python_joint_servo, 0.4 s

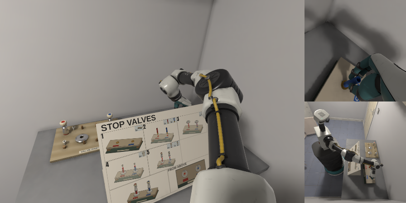R joints -35 113 48 -88 72 -87, 332 -756 952, -3 -2 -100, -51 -86 3, 5, tips 15 35 123, 24 56 125, 5 56 125, -10 42 56, -22 42 51. Torso joints 280. Base. Head -55 26. Camera 88 -81 1406, 48 -73 -48, -81 -58 7
arm.servo_j([-0.616, 1.980, 0.833, -1.529, 1.262, -1.517])
arm.gripper.move(0.005)
arm.move_thumb(0.015, 0.035, 0.123)
arm.move_index(0.024, 0.056, 0.125)
arm.move_middle(0.005, 0.056, 0.125)
arm.move_ring(-0.010, 0.042, 0.056)
arm.move_little(-0.022, 0.042, 0.051)
torso.move(0.280)
base.move(0.000, 0.000, 0.000)
head.move(-0.957, 0.452)

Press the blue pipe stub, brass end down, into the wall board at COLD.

arm.servo_j([-0.668, 1.983, 0.826, -1.495, 1.229, -1.506])
arm.gripper.move(0.000)
arm.move_thumb(0.017, 0.059, 0.113)
arm.move_index(0.021, 0.042, 0.120)
arm.move_middle(0.005, 0.043, 0.119)
arm.move_ring(-0.011, 0.042, 0.056)
arm.move_little(-0.021, 0.042, 0.051)
